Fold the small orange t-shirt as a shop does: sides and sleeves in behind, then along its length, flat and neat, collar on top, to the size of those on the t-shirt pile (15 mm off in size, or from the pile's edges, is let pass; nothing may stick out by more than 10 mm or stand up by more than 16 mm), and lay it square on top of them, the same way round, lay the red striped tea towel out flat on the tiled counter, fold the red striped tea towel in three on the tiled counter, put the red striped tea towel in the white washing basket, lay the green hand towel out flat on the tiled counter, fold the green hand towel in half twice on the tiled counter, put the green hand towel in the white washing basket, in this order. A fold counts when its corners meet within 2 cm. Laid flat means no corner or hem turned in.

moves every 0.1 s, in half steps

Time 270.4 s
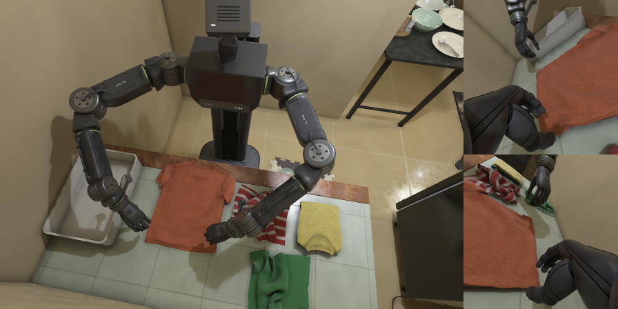C562 R422738306503600501575499434032t512517604i518562605m503562605r490562602l476563592e382675387 L491740295498600502599502514032t513484604i517439605m504438605r490438602l477436592e569674340

R502554451496464500500 L478546460496516500500
R500554454496466500500 L478546465496516500500
R500554459497470501500 L480544470497514501500
R500548465497474501500 L482540475497512501500
R502532479497482501500 L489526485
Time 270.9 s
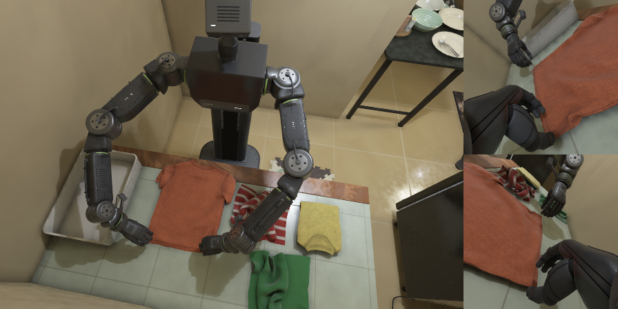C562 R422750295503600500590497457032t512517604i518562605m503562605r490562602l476563592e394686374 L486751285497600501600503501032t513484604i517439605m504438605r490438602l477436592e555686339

R501516492
hold
hold
hold
hold
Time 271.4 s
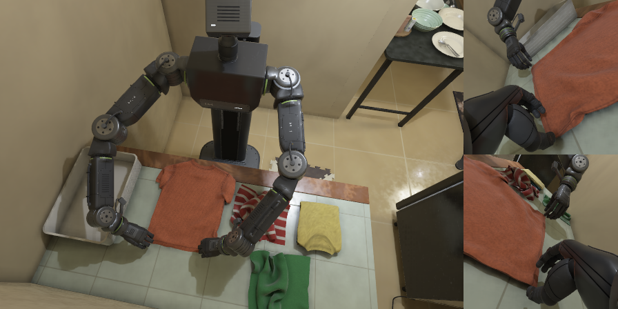C562 R422753294503600499592497461032t512517604i518562605m503562605r490562602l476563592e397688372 L485752284497600500600503500032t513484604i517439605m504438605r490438602l477436592e553688339

R501500503 L501502503
R503504503 L503506503
R502508505499500502500 L503510503
R504510506 L505512504
R502510505e507502494 L503512503e487504501
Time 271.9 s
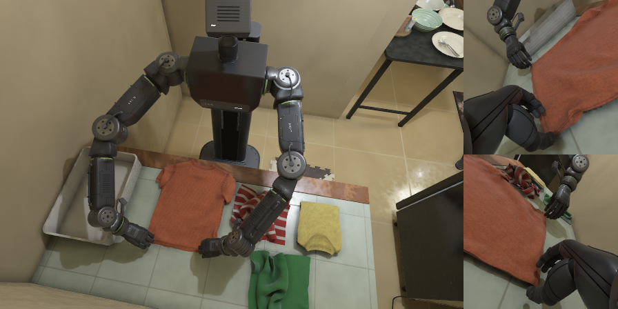C562 R422754294502600499592498461032t512517604i518562605m503562605r490562602l476563592e397689372 L486754284497600500600503500032t513484604i517439605m504438605r490438602l477436592e552689339

R502512505e509502495 L503512503
R503510503 L503510503
R502510505 L505510504
R504510506 L505512504
R504512506 L503512503
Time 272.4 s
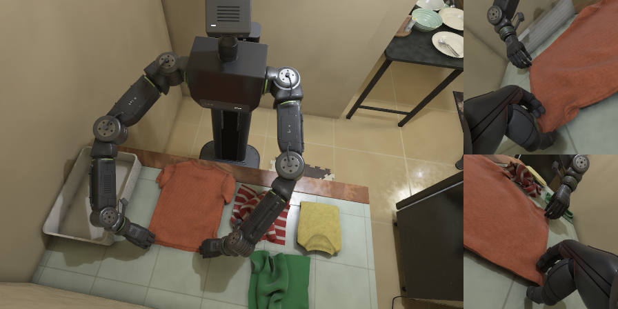C562 R422757294502600499592498461032t512517604i518562605m503562605r490562602l476563592e398689372 L486757284497600500600503500032t513484604i517439605m504438605r490438602l477436592e551690339

R502512505 L503512503
R502512505499502502500 L502512505
R502508505 L504510506
R503504503
R501496503500500500500 L503498503
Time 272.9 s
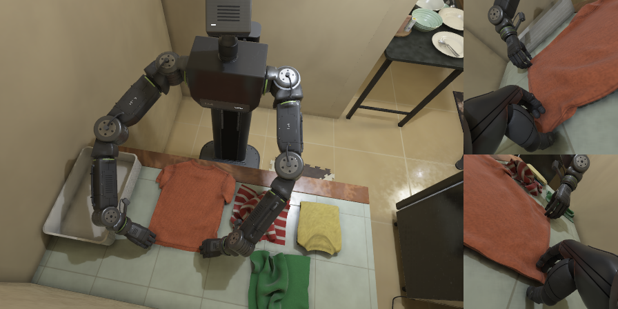C562 R422759295502600498592498460032t512517604i518562605m503561605r490562602l476563592e398690372 L486759285497600500600503500032t512483604i517439605m504439605r490438602l477436592e551691339

Lt500500501
Li501500501m499499501
R502498501
hold
hold
Rt500502500i500498500m500498500r500498500l501498500 Lt500496499i500505499m500503500r500503500l500502500
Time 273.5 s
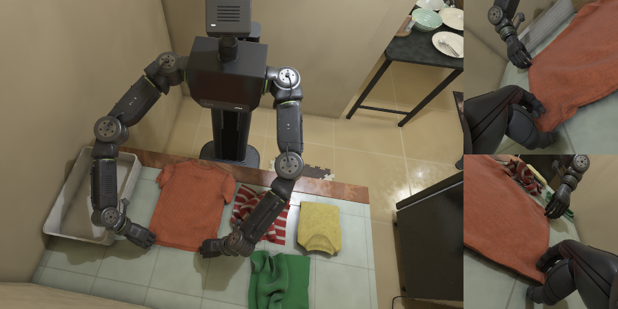C562 R422758294502600499592498460032t512517604i518562605m503562605r490562602l476563592e398691372 L486758285497600500600503500032t513483605i518439606m503438605r490438602l477436592e551691339

R504498502t500505500i500496500m500496500r500495500l501496500 L499500502t500493500i500507500m500505500r500505500l500504500
R506498501m500496500 L497502503i500507500m500505500r500505500
R508498501t500504500i500496500m500496500r500496500l500496500 L497502503t500495500i500506500m500505500r500505500l500504500
R509498499t500504500i500496500m500496500r500495500l500496500 L497502503t500495500i500507500m500505500r500505500l500505500
R509498499t500504500i500496500m500496500l500495500 L497502503t500495499i500507499m500505500r500505500
